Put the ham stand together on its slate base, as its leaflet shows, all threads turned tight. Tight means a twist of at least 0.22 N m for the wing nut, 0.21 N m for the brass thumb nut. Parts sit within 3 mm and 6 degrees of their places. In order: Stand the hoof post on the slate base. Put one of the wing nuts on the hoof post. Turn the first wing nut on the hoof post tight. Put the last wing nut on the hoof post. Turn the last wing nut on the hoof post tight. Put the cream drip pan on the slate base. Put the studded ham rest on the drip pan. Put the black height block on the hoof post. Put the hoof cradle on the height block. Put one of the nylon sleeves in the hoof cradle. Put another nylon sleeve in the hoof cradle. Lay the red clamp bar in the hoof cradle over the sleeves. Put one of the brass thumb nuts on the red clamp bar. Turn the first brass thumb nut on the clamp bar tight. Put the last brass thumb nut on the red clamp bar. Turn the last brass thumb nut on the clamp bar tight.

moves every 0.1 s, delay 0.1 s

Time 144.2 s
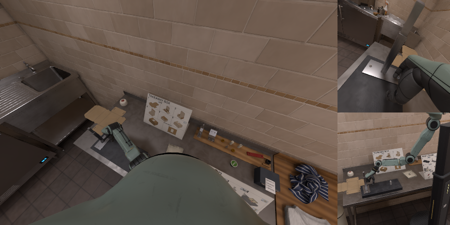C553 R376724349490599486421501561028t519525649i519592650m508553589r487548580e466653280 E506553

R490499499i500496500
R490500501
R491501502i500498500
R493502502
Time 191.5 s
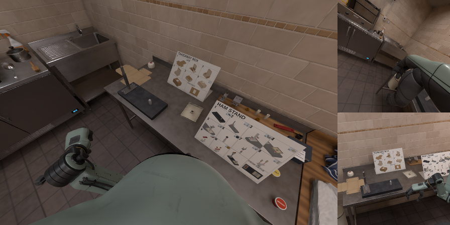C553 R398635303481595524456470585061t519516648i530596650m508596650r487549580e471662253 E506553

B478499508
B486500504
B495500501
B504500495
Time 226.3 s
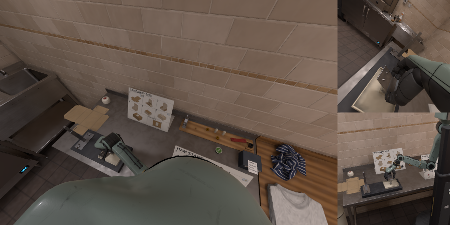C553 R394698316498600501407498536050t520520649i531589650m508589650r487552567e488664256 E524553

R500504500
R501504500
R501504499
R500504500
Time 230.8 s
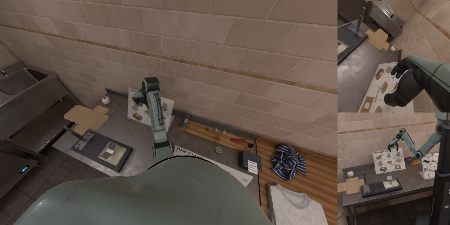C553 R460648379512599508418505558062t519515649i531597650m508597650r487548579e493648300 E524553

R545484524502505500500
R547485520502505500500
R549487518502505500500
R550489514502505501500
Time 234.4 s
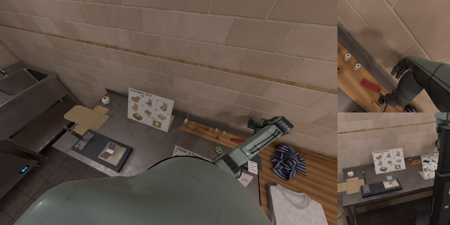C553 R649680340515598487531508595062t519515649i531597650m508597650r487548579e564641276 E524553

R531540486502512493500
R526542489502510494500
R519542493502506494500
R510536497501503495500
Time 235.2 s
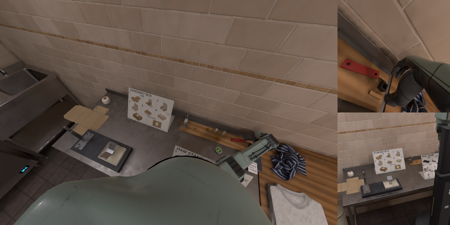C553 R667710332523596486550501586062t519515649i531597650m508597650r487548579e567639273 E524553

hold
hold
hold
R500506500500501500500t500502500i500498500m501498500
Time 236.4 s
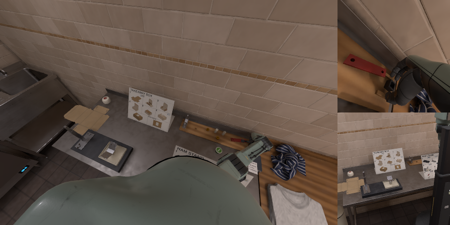C553 R667719333523596485552501586047t519521649i531588650m508587650r487548579e570636276 E524553

Ri500494500m500495500
Rt501506500i500493500m500495500
Rt501507500i500493500m500495500
Rt501507500i500492499m500495500
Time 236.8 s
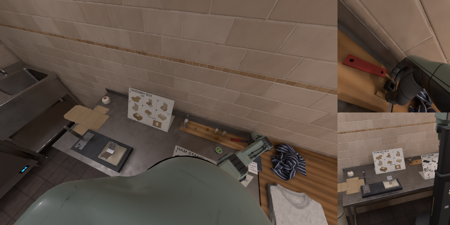C553 R667718333524596485552500586042t518521649i531584651m508580650r487548579e570636276 E524553

Rt501507500i500491499m500495500
Rt501508500i499491499m500494500
R497509497t501508500i499497500m500494500
R497509497t502508500i499498499m500494500
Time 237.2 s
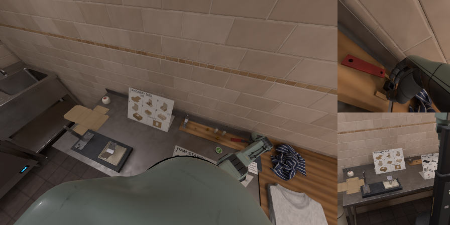C553 R668718334524596486552499586031t518527649i531580651m508574650r487548579e570637275 E524553

Rt502508500m500494500
Rt501508498i500493498m499497498
Rt502521494i499486497m499491495r500500497
Rt503533488i498480494m499485491r500500496
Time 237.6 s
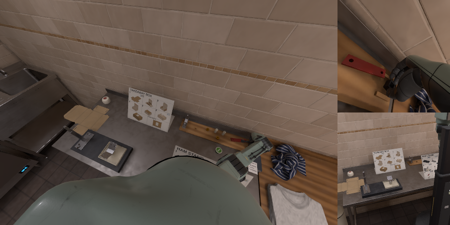C553 R667719334524596487551499586025t520532649i531580650m508572651r487548579e569637275 E524553

Rt502533488i497480494m499481491
Ri497479494r500500497
Rt502532488m498480490r500500497
Rr500500497
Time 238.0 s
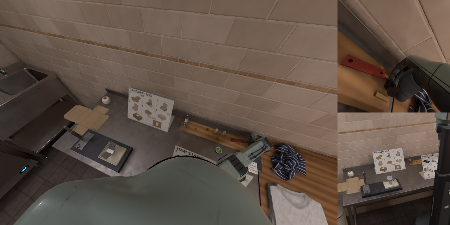C553 R667719334525596487551498586021t520535648i531579650m509572650r487548575e569637275 E524553

Rr500501497
Rr500501497
Rt502524492i498484495m498485493r500500498
R498506497t500508498i499495499m499495498r500499501
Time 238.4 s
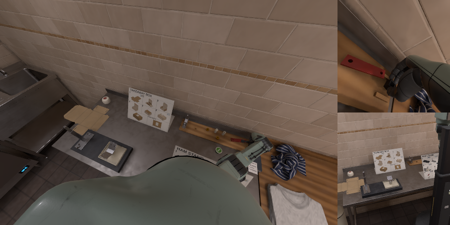C553 R667718334525596487551498586021t520535648i531578651m509572650r487549571e569637275 E524553

R499504499t500499500i500501500m501500500r500499502
Rm501501500
Ri500502500
Rt500500499m500501499
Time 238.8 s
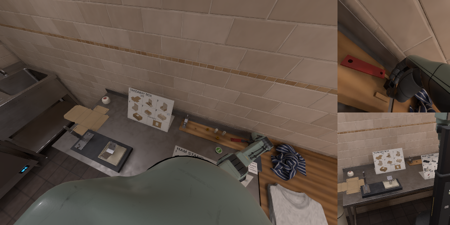C553 R667718334524596487551499586025t520533649i531579650m509574651r487548572e569637275 E524553

R499502498t500498499i500504500m500502499
R499496499t500494500i500508500m500508499r500500502
R500488499500500501500t500490500i500511499m499514499r500500505
R501478500502500504500t500491501m499512500r500500505
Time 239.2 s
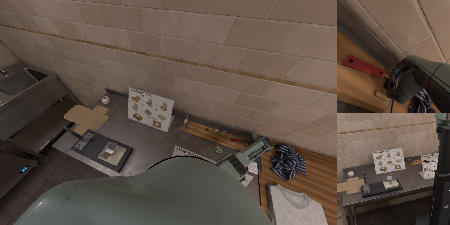C553 R667717333523596486551500586033t520529648i531584650m509579650r487548574e568637275 E524553

R502473499505500507500t500495500i500503499r500500504
R504471498508500510500t500499500i500499500r500500503
R504472497509500513500t500501500
R504474498509499513500
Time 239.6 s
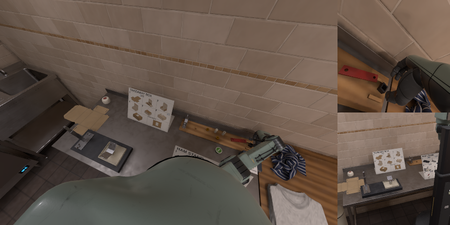C553 R667706333512599495551498586047t520523648i530589649m508589650r487548579e571636273 E524553

R503477498508499511500
R502482497506500508500
R500487498505500506500
R500493499
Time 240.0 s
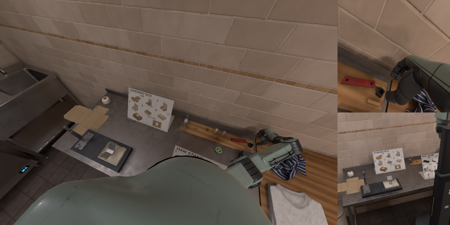C553 R668697333498600506551496586046t520523649i530589650m508589650r487548580e578630270 E524553

hold
hold
hold
hold
R500502500
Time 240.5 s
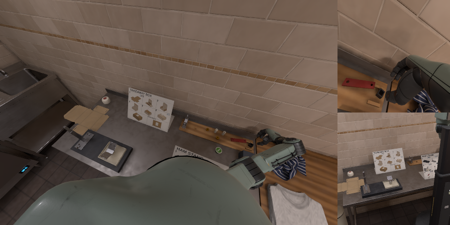C553 R668696333496600507551496586046t520523649i530589650m508589650r487548580e579629270 E524553

R500509500e500508500
R500517500e500517500
R500523500e500521500
R500522501e501520500
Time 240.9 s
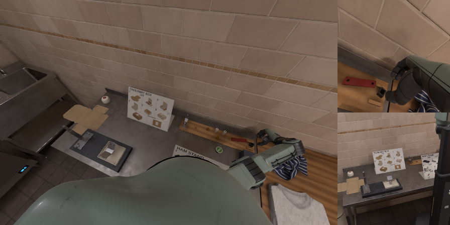C553 R668696333496600507551496586046t520523649i530589650m508589650r487548580e579629270 E524553

R500519500e500520500
R500512500e499518500
hold
hold
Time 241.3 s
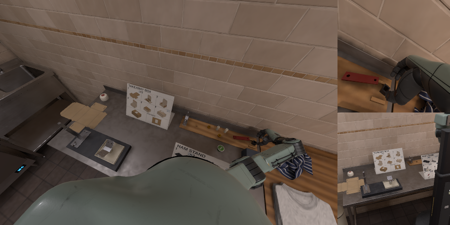C553 R668696333496600507551496586046t520523649i530589650m508589650r487548580e579629270 E524553

hold
R499501500
hold
hold
R500501500e501494500
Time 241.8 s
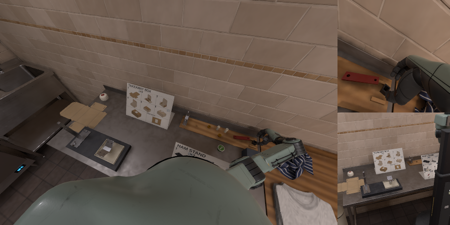C553 R668696333496600507551496586046t520523649i530589650m508589650r487548580e579629270 E524553

Re502488501
Re503482501
Re504480501
Re504480501
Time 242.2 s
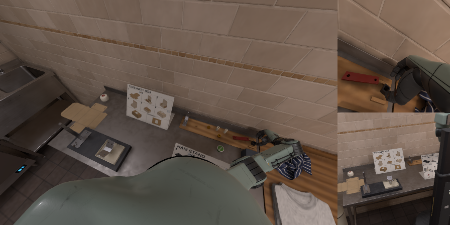C553 R668700333496600507551496586046t520523649i530589650m508589650r487548580e580628270 E524553

R500500500e503484501
R500499500e502490501
hold
hold
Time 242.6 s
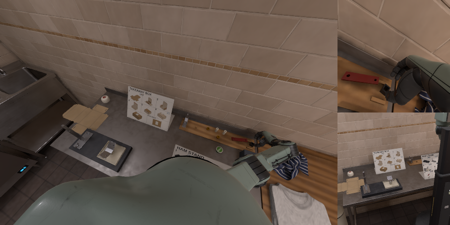C553 R668705333496600507551496586046t520523649i530589650m508589650r487548580e582626271 E524553

hold
hold
R499503500499503499500i500501500
R498505501498505497500
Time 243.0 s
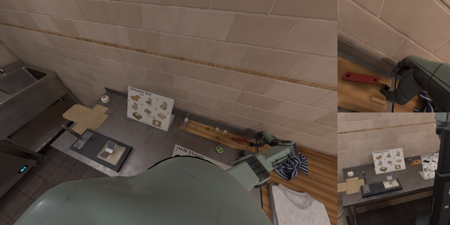C553 R668705333496600507551496586046t520523649i530589650m508589650r487548580e581626271 E524553

R497507501497506496500
R497508501497506496500
R497511501497506496500
R498514501498506496500
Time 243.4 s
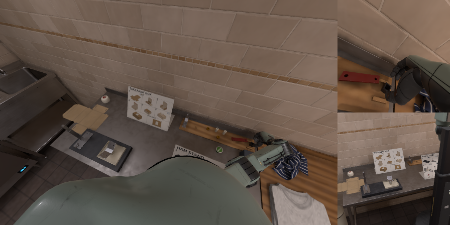C553 R667707333501600504558496581046t520523649i530589650m508589650r487548580e575632271 E524553

R499517500499504497500
R499517499
R500510500
hold
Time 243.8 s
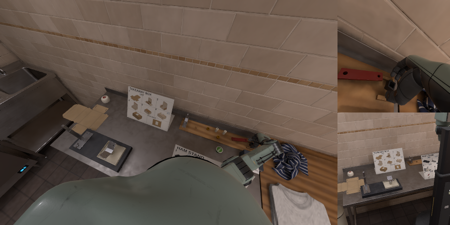C553 R667714333505600501563496578046t520523649i530589650m508589650r487548580e573635272 E524553

Rt499500500
hold
Rt499501500i500499500m500498500
Rt499504500i500496500m500495500
R499503500500500500500
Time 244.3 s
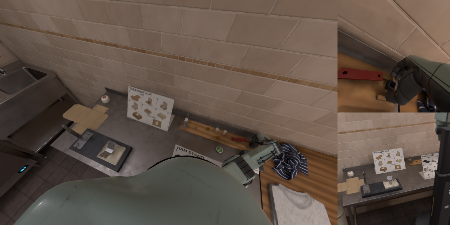C553 R667714333505600501563496578047t520523648i530589650m508589650r487548580e574634272 E524553

Rt500504500i500496500m500495500
Rt500504500i500496500m500495500
Rt500505500i500496500m500495500
Ri500496500m500495500
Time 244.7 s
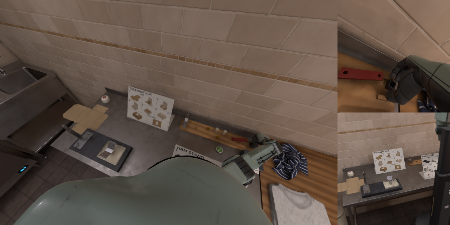C553 R667714333505600501563496578040t520524649i530584650m508582650r487548580e574634272 E524553

Rt500506500i500496500m500495500
Rt500506500i500496500m500495500
Rt500505500i500496500m500495500
Rt500505500i500496500m500495500
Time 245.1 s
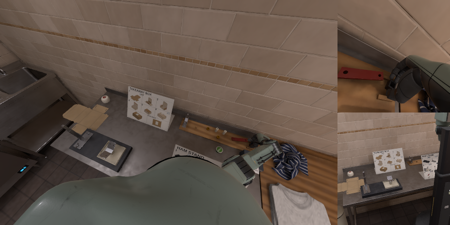C553 R667715333505600501563496578028t520530649i530579650m508576650r487548580e573634272 E524553

Rt500505500i500496500m500495500
Rt499500500i500496500m500500499
R500501500i500496500
Rt501514496i499495498m500493497r500500499
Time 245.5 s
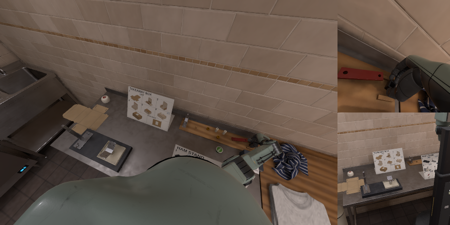C553 R667715333505600501563496578023t520532649i531576650m508573651r487548580e573634272 E524553

Rt503529491i498490496m500486495r500500497
Rt504538486i498485494m499482492r500500496
hold
Rt503535487m498482492r500500496
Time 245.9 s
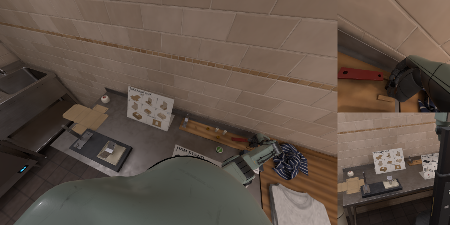C553 R667715333505600501563496578020t520534648i530575649m509573650r487548577e573634272 E524553

hold
Rr500500497
Rr500501497
R500500500
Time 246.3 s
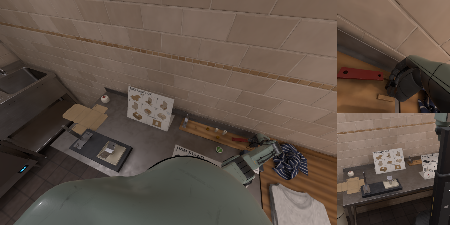C553 R667715333505600501563496578019t520535649i531574649m507572650r487548573e573634272 E524553

Rr500501497
hold
Rt503528490i498488496m500486494r500501497
Rt502525492i498490497m500488495
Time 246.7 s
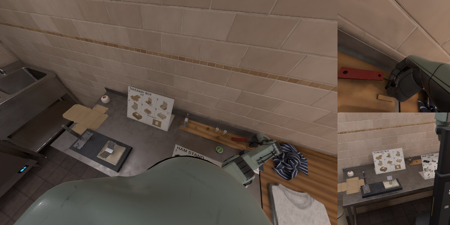C553 R667715333505600501563496578019t520535649i531574649m507572650r487549570e573634272 E524553

Rr500502499
Rr499502499
R500499500
R500492500
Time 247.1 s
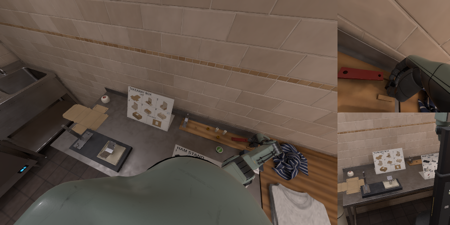C553 R667715333505600501563496578020t520535649i531575650m507572650r486552567e573634272 E524553

R500482500
R497471500
R495462500499499501500t502527491i498488496m500487494
R491455500499497503500t502530489i498486495m500485493
